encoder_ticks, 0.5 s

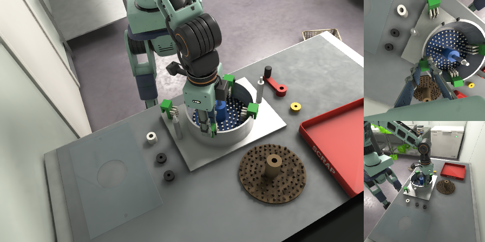R joints 6 43 26 84 -20 58 -39, 586 105 969, -1 0 -100, -89 45 1, 25. Torso joints 394. Base. Camera 1020 76 1578, -60 -5 -80, 11 98 -14
2122,2539,2343,3004,1817,2708,1605,25,394,0,0,2048

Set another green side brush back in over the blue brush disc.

2120,2537,2343,3008,1816,2702,1607,16,394,0,0,2048
